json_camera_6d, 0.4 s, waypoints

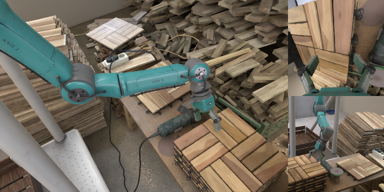R 249 113 831, 29 86 41, -45 -25 86, 96. Camera 882, -7 -67 -74
{"arm": {"position": [0.249, 0.113, 0.831], "rotation": [-0.845, 0.433, -0.314, -0.448, -0.253, 0.857], "gripper": 0.096}}

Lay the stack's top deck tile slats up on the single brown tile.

{"arm": {"position": [0.252, 0.145, 0.870], "rotation": [-0.845, 0.433, -0.314, -0.449, -0.253, 0.857], "gripper": 0.096}}
